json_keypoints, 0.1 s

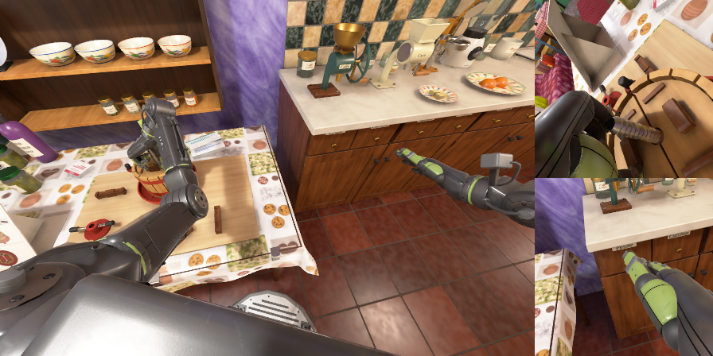R 460 -241 285, 7 67 -74, 99 -10 1, 28, tips 55 104 74, 26 141 100, 5 154 102, -18 145 97, -40 123 85. L 444 512 179, -18 -8 -98, 40 -92 0, 19, tips 16 -22 124, 15 -68 125, 7 -45 62, -10 -43 56, -22 -42 51. Base. Camera 97 15 675, 61 14 -78, 22 -98 0
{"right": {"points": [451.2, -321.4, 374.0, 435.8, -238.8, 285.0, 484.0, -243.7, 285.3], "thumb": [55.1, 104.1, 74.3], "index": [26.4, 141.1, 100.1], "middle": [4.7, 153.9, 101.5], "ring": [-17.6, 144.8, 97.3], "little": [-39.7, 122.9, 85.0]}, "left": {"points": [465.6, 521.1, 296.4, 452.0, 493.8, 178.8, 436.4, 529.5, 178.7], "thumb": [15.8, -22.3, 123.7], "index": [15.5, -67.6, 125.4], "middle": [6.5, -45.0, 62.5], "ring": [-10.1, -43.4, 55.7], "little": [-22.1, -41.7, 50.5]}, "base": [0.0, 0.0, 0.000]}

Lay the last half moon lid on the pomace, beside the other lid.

{"right": {"points": [451.5, -321.0, 373.9, 436.2, -238.5, 284.8, 484.3, -243.4, 285.1], "index": [26.4, 143.6, 96.1], "middle": [4.8, 153.8, 101.5], "ring": [-17.9, 143.9, 97.9], "little": [-39.6, 122.8, 84.8]}, "left": {"points": [465.3, 521.5, 294.9, 448.7, 500.9, 177.3, 439.2, 522.6, 177.2], "thumb": [16.3, -32.9, 121.7], "index": [16.0, -58.1, 122.9], "middle": [6.6, -45.0, 62.4], "ring": [-10.3, -43.6, 55.5], "little": [-21.8, -41.7, 50.5]}}
